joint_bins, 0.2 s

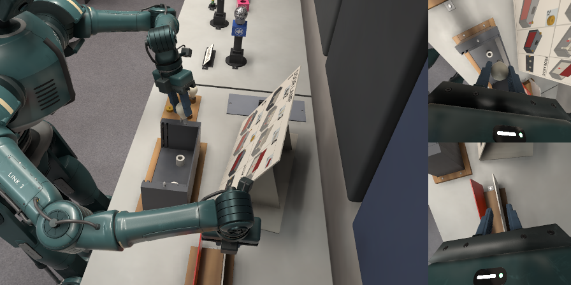R joints 74 37 -53 54 -96 100 -77, 591 -302 160, -1 35 -94, 100 1 -1, 30. L joints 79 32 -68 116 -106 101 133, 430 78 203, 26 -9 -96, 78 -57 27, 33. Torso joints 427. Base. Camera 573 -832 927, -4 74 -67, 99 10 5

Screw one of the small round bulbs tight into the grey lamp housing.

128 128 128 128 128 128 128 69 143 90 112 89 147 131 169 66 128 128 128 128
